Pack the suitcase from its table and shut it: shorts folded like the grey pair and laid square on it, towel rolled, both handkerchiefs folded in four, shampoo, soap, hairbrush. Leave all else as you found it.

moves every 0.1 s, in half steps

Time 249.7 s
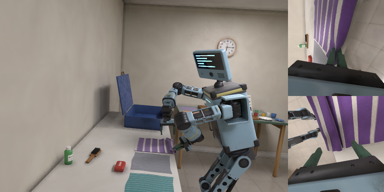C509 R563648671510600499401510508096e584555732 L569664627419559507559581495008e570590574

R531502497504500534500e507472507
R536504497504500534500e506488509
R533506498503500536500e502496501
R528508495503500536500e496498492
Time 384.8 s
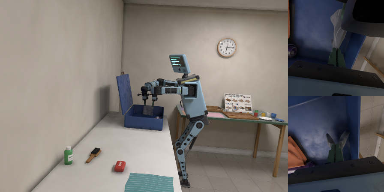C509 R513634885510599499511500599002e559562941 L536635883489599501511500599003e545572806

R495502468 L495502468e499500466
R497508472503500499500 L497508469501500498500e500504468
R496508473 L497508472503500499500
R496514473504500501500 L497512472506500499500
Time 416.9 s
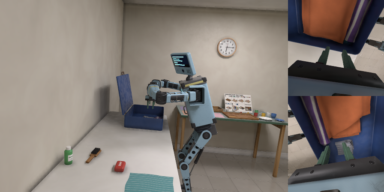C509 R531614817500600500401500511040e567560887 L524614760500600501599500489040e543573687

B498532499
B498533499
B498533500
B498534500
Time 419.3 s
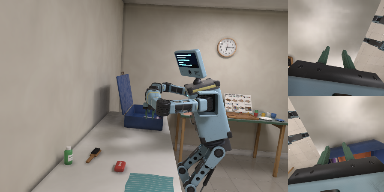C509 R527614717500600500401500511040e563560788 L519614660500600501599500489040e538573588

B497541500
B497542500
B497542500
B497541500
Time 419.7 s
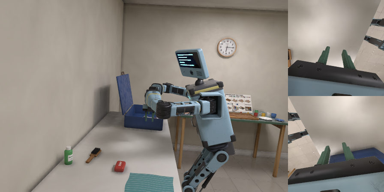C509 R526614699500600500401500511040e563560770 L519614642500600501599500489040e537573569

B497542500
B498541499
B498541499
B497541500
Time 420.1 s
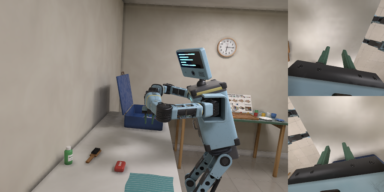C509 R525614681500600500401500512040e562560751 L517614624500600501599500489040e536573551

B497541500
B497541500
B497540500
B497540500
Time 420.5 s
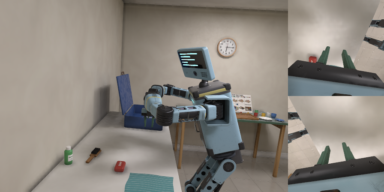C509 R524614663500600500401500511040e561560733 L517614606500600501599500489040e535573533

B498540500
B498540500
B497539500
B497538499
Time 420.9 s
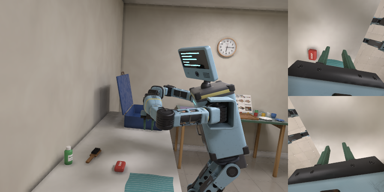C509 R523614645500600500401500512040e560560716 L516614589500600501599500489040e534573516

B497538499
B498538500
B498538500
B498537500
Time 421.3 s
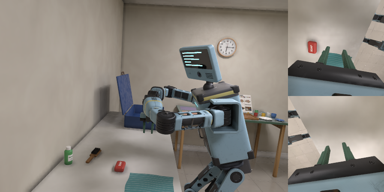C509 R522614629500600500401500512040e559560699 L515614572500600501599500488040e533573499

B497536500
B497535500
B498535500
B498535500
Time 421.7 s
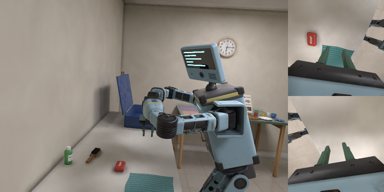C509 R522614614500600500401500512040e559560683 L514614557500600501599500488040e533573483

B498534500
B498534499
B497533499
B497532500
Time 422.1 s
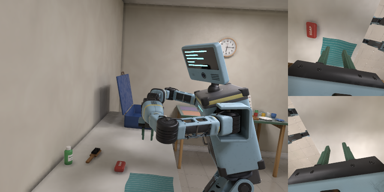C509 R521614599500600500401500512040e558560669 L514614542500600501599500488040e532573469

B498532500
B498531500
B498530500
B498529500
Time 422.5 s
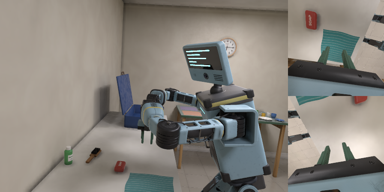C509 R520614585500600500401500512040e557560655 L513614528500600501599500488040e531573455

B498529500
B498528500
B498527500
B499526500
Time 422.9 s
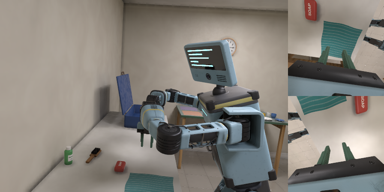C509 R520614574500600500401500512040e557560643 L512614518500600501599500488040e530573443

B499525500
B498524500
B498524499
B498523499
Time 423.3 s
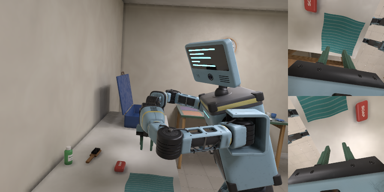C509 R519614563500600500401500512040e556560632 L512614506500600501599500488040e530573432

B499522500
B499521500
B499519500
B498518500
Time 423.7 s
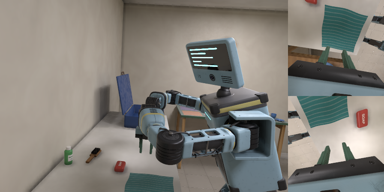C509 R519614554500600500401500512040e556560623 L511614497500600501599500488040e529573423

B498518500
B499517500
B499516500
B499515500
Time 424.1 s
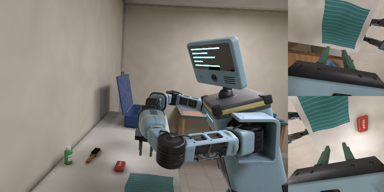C509 R519614547500600500401500512040e555560615 L511614490500600501599500488040e529573415

B499514500
B499512500
B499511500
B500511500
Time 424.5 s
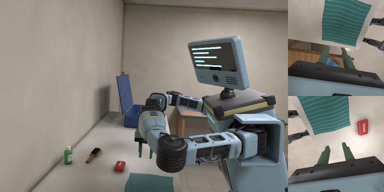C509 R518614541500600500401500512040e555560610 L511614484500600501599500488040e529573410

B500510500
B500508500
B499507500
B499506500
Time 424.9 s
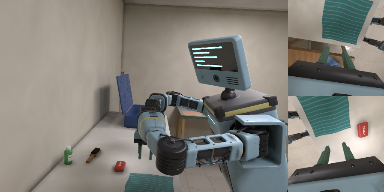C509 R518614537500600500401500512040e555560606 L510614481500600501599500488040e528573406

B500505500
B500504500
B500503500
B500502500
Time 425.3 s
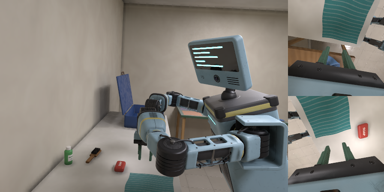C509 R518614536500600500401500512040e555560604 L510614479500600501599500488040e528573404

hold
hold
hold
R470532494501496498500 L474532502498496499500
R442564490501494498500 L450564503498494499500
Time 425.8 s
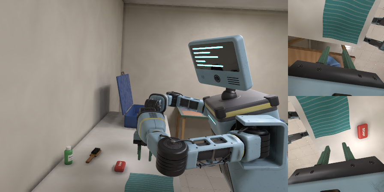C509 R515616535500600500401500511040e553561602 L508616479500600500599500489040e528574405

R435578490499496497500 L442576500499496497500
R441572492 L447570500
R454568493500498500500 L458568501500500500500
R463566497 L469566503
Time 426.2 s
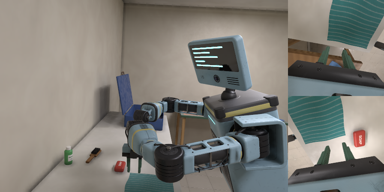C509 R503632533502600500400502509040e549570594 L497632479502600500600498491040e528581408

R472564498 L476562503500500500500
R480562501 L480560501
R483556503 L484558502e502520511
R486554503 L486556503e501518513
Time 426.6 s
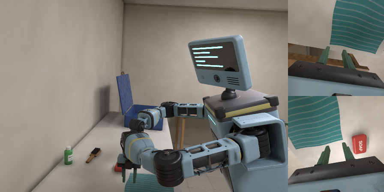C509 R497646533502600500400502509040e547577590 L492646480502600500600498491040e528587412

R489554502 L489554502
R492552502 L490554501
R494548501 L493550500
R496544499 L497546501
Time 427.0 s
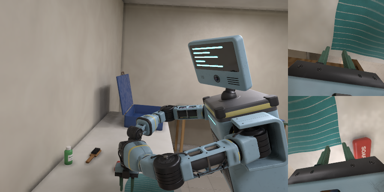C509 R495657534502600500400502509040e547583587 L490657480502600500600498491040e529592414

R497526501 L498526499
L500508500
hold
hold
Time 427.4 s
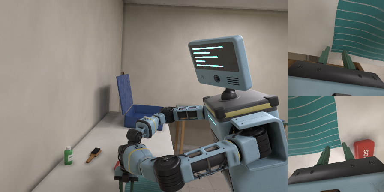C509 R495660534502600500400502509040e547585586 L490661480502600500600498491040e530594415

R500512500 L501512503
R500522500 L501522503
R502524501 L501524503
R500518500 L501518503
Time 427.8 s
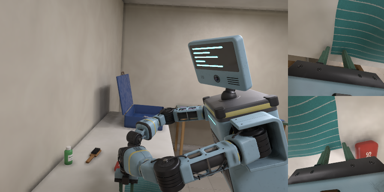C509 R495664534502600500400502509040e547587586 L490664481502600500600498491040e530596416

R501514498 L502514501
R501512498 L500510500
R500508500 L498508499
R499506502 L500506500
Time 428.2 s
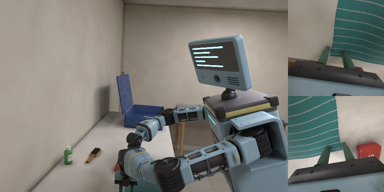C509 R495666534502600500400502509040e547588585 L490666481502600500600498491040e530597417

hold
hold
R500506500500500500490 L500506500500500500480
R500506500500500500490
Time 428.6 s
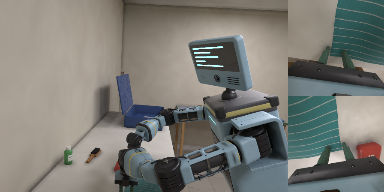C509 R495666534502600499400502508040e547588585 L490666481501600500600499491039e530597417

R499506502502500501490
R499506502502500501490
hold
hold
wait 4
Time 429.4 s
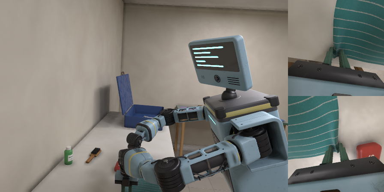C509 R495666533502600500400502508020e547588585 L490666481502600500600498491020e530597417

R499506502500502500490 L498506499500500500490
R499506502500502500490 L498506499500500500490
R498506503500500500493 L498506499500500500490
R498508503500500500495 L498506499500500500495
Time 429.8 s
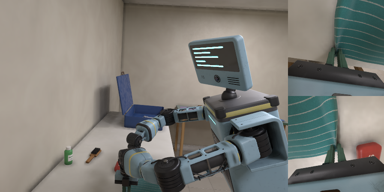C509 R495666533502600500400502509010e547588585 L490666481502600500600498491004e530597417

R499508502500500500495 L498506499500498500495
R499506502500500500495
hold
hold
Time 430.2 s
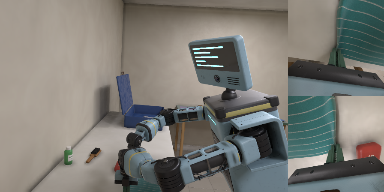C509 R495666533502600500400502509002e547588585 L490666481502600500600498492002e530597417

hold
hold
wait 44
R504498501501500503500 L506498499501500503500
R511488502501500506500 L511488498500500507500
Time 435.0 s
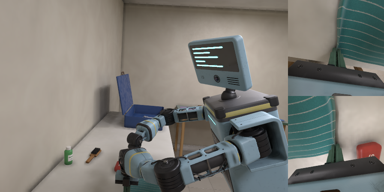C509 R496665534500600500400500509002e547588585 L491666481500600500600500492002e530597416

R517478499501500510500e505478525 L517478497501500510500
R523472498502500511500 L523472498501502510500
R531468497501500513500 L533470498499500512500
R538468497501500513500 L540468498500500514500e503482466
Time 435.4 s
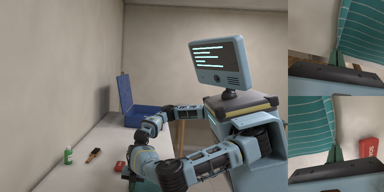C509 R501660533492600501401492509002e549583592 L496660481493600501599507491002e531595410

R545468497500500514500 L545470497502500516500
R551472496502500516500 L549472495502500516500
R548484496502500516500 L549484495501500513500
R541492496501500513500 L543492497501500513500
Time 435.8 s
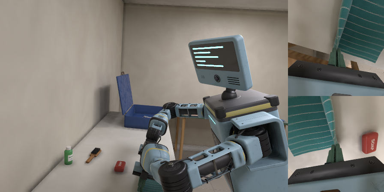C509 R512654533479598502403479508002e553580599 L507654480480598502598520492002e533592403

R538496497501500510500 L538496497499500512500
R537496496501500510500 L538496497501500510500
R539498495502500511500 L541500496501500510500
R544502496501500513500 L544502496499500512500
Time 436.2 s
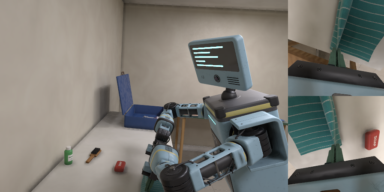C509 R521653532471596503405471508002e555580602 L516654479471596503595529492002e534594400

R551508496502500516500 L550506497502500516500
R555514496502500516500 L555514496501500517500
R558522496502500516500e506526499 L559524494501500517500
R557528495502500518500e504532493 L558528496501500517500
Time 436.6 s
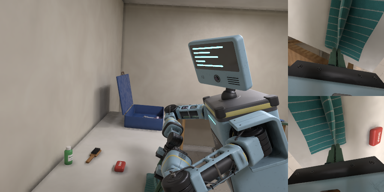C509 R533657531459591503409459508002e557585603 L528657478459591504591541492002e537599399

R549528495502500516500e504536491 L550528497500500514500
R541524496501500513500 L540524498501500513500
R533524498502500508500 L534526496501500510500e509522508
R528524497501500506500 L527524496500500507500
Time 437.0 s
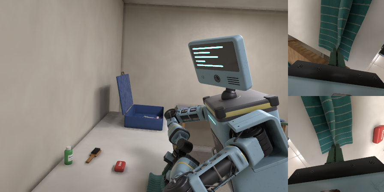C509 R541661530452587504413452508002e558592601 L536662477452587504587549493002e539606401

R516516498 L516514498
hold
L502500501
hold
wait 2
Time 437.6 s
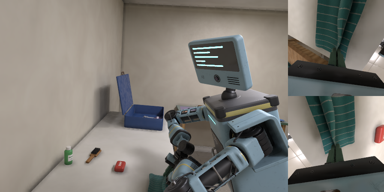C509 R543663530451587504413451508002e558594601 L538664477450587504586550493002e540607402

R503496499499500497523 L500496500499500497523
R504494501500500493500 L503494499498500492500
R507496500498500484500 L508496498499500483500
R511502498497500476500 L511500498500500476500
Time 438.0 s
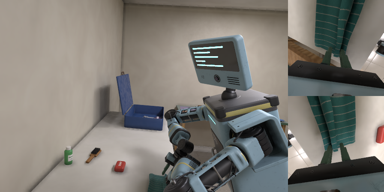C509 R544663530456590504411456508025e558593601 L539663477456590504590544492025e540606401

R516504498497500472500 L514502497497500472500
R518504498498500467500 L518504498497500469500
R519504496497500469500 L520504499498500467500
R521504497497500469500 L521504497498500470500
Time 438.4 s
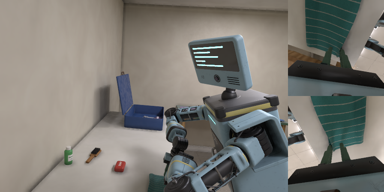C509 R547663529475597502404475508025e558590603 L542664476475597502596525492025e539604399

R523504498497500472500 L524504497497500472500
R524502497496500473500 L524504497499500473500
R522502496497500479500e497494498 L523502498500500478500
R519502496500500486500 L518500498499500487500
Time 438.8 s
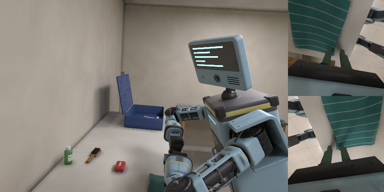C509 R552664529497600500400497509025e558589603 L548664476497600501600503491025e540604398

R516494498500500493500 L517494497497500493500
R514484500 L514484497499500497500
R513472499 L513472499e491486499
R509466497 L510468499
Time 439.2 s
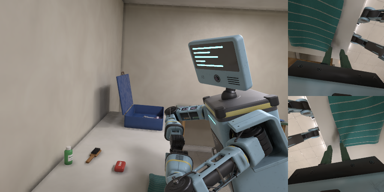C509 R555662528500600500400500509025e557588603 L551662475500600500600500491025e539603398

R506476499 L506478499
hold
hold
hold
hold
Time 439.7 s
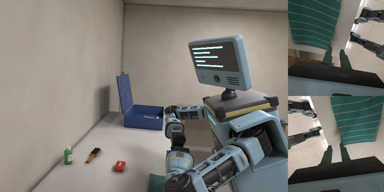C509 R556658528500600500400500509025e557587604 L552658475500600500600500491025e538602398

R487496501500508500520 L497496501500494500520
R473492501501516498500 L494490501500486500500
R458486501501524498500 L493486503500478500500
R448484502500530500500 L492486504500474500500
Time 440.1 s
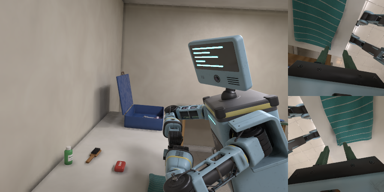C509 R551656528501600500402501520045e557586603 L551656475500600500600500501045e538602399

R448484502500532500500 L492486504502472501500
R450486500503532499500 L492486504502470501500
R451488498503532499500e487488487 L491488506500470500500
R452488497500534500500 L493490507500470500500
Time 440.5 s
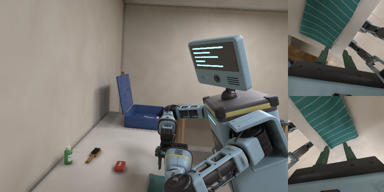C509 R540653528501600501410501543045e555584602 L549653476500600501597500523045e538602399

R456490494500534500500 L494492508502470501500
R460492492500532500500 L495492511502470501500
R462494492502532501500 L495494511502470501500
R465496491503532499500 L495494511500470500500
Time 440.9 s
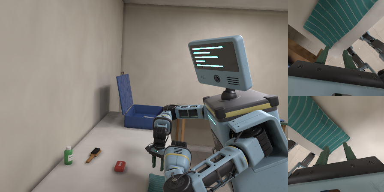C509 R531651527502600501421501562045e553583599 L548652478499600502591500542045e538604401

R468496490501534498500 L496496509500470500500
R471496490500534500500 L495496511502472501500
R476498489502532501500 L497498512502472501500
R480500487502532501500 L498500513502470501500
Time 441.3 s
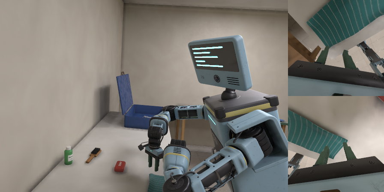C509 R524650525503600502442500581045e551584595 L547651481498600502577500564045e538606403

R483500486501532498500 L497500515502470501500
R486500486501532498500 L498500518501470503500
R488502482501532498500 L501502527501468503500e497510529
R487506479499532497500 L504506534501468503500e495510535
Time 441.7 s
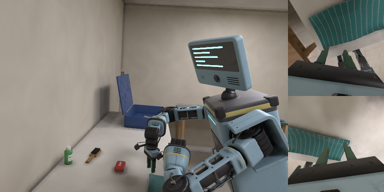C509 R521650521504600502464500593045e549585590 L547651485496600503560500580045e538609408

R488508478499532497500 L504508541502468504500e491504542
R491512477502532497500 L503510543502468504500e487498544
R491512474502534497500 L502510544502466504500e492504548
R493514474499532497500 L502514544502468504500
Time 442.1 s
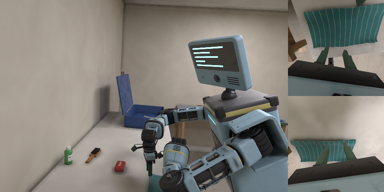C509 R519652517507600501485500599045e547588585 L547653493493600503541500591045e536609418

R502518472499530497500 L498520542502468504500
R507524471499528497500 L492522540501468503500
R509524475499520497500e496510481 L487522530501474503500
R511518483501514498500 L487520520501482503500
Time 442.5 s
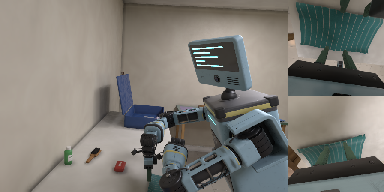C509 R520657510510599499508500600045e546591580 L546657503490600501516500599045e538614426

R508510491 L493512510
hold
hold
hold
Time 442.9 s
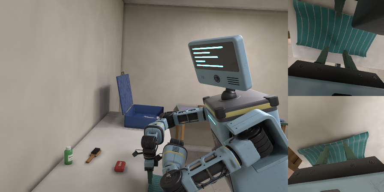C509 R521658509510599499511500599045e546592579 L545659505490599501512500599045e539615428

R503504499 L499504502
R506510499 L501510503
R510518499 L504516505
R511520498 L503522507
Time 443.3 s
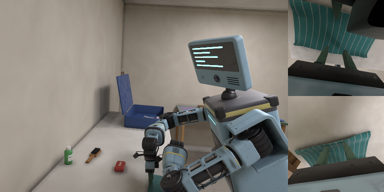C509 R522661509510599499511500599045e547593579 L545662505490599501512500599045e539615428

R508522498 L499524504
R504522501 L499522502
R502520501 L500520500
R500514500 L500514500
